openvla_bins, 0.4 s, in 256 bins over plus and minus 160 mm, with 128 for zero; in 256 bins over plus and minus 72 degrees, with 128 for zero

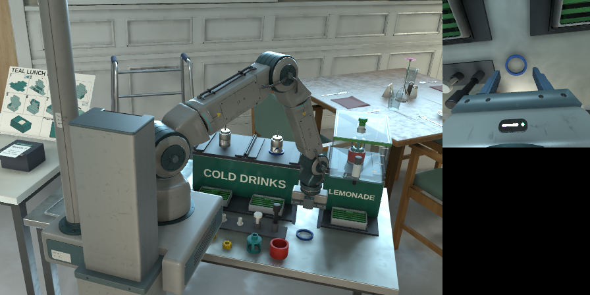R 282 247 1549, -3 91 42, 97 13 -22, 70. Base. Camera 1620, 3 -91 -42

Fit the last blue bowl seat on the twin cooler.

127 152 139 128 128 128 163 128 128 128
